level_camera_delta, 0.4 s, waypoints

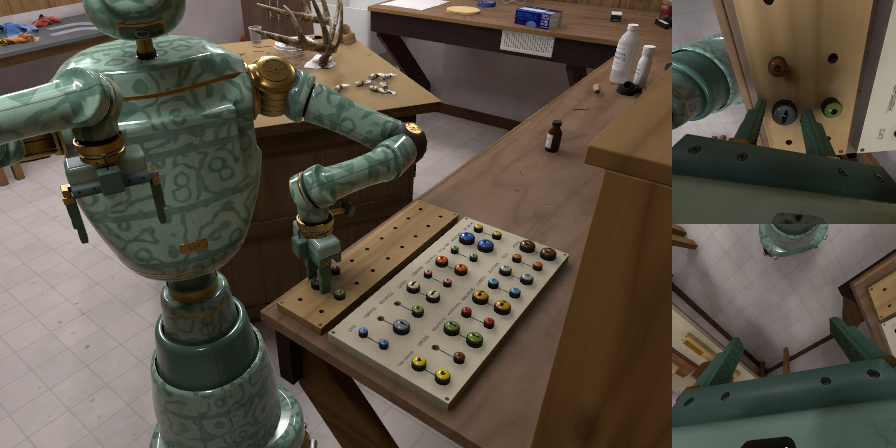R -355 462 733, 0 100 0, 89 0 45, 110. L -54 685 857, 0 100 0, 49 0 -87, 45. Base. Camera 699, -1 54 84, 100 3 0

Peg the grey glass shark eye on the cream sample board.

R500500500 L500499500500500500455 B500500500
